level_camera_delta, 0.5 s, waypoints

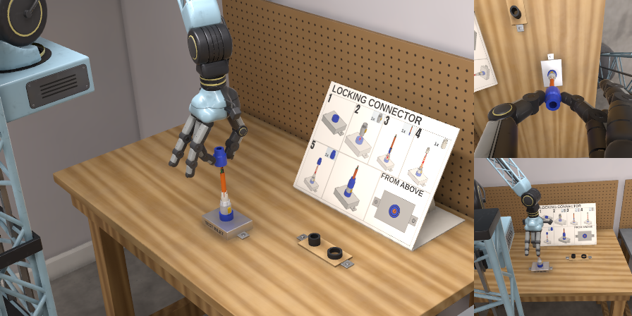R -107 863 1686, -1 100 0, -87 -1 -49, 24, tips 0 -25 175, 30 95 176, 0 22 178, -30 108 170. Camera 1071, -3 46 89, 100 8 0

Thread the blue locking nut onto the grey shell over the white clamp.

R501548501497484500485t500513495i500500500m500478491r500501500
